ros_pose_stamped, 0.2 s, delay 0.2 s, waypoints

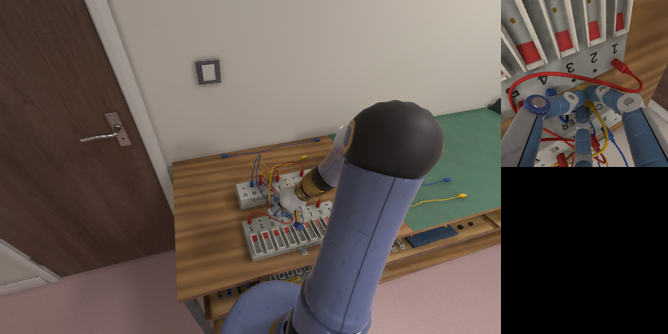R 425 -59 877, 28 43 -86, 58 63 51, 4, tips 0 -6 144, 10 2 146, -13 5 147. Base. Head -15 44. Camera 19 129 1509, 70 -19 -69, -26 -97 0
pose: {position: {x: 0.4249, y: -0.0586, z: 0.8769}, orientation: {x: 0.341, y: 0.901, z: 0.260, w: 0.060}}
gripper: {position: 0.0041}
thumb: {thumb_x: 0.0000, thumb_y: -0.0061, thumb_z: 0.1441}
index: {index_x: 0.0101, index_y: 0.0019, index_z: 0.1459}
middle: {middle_x: -0.0129, middle_y: 0.0047, middle_z: 0.1466}
base: {forward: 0.0000, left: 0.0000, turn_left: 0.000}
head: {pan: -0.264, tilt: 0.766}

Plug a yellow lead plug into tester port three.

pose: {position: {x: 0.4274, y: -0.0572, z: 0.8589}, orientation: {x: 0.342, y: 0.904, z: 0.249, w: 0.056}}
gripper: {position: 0.0012}
thumb: {thumb_x: 0.0000, thumb_y: 0.0044, thumb_z: 0.1380}
index: {index_x: -0.0115, index_y: -0.0067, index_z: 0.1324}
middle: {middle_x: 0.0081, middle_y: -0.0043, middle_z: 0.1336}
base: {forward: 0.0002, left: 0.0000, turn_left: 0.000}
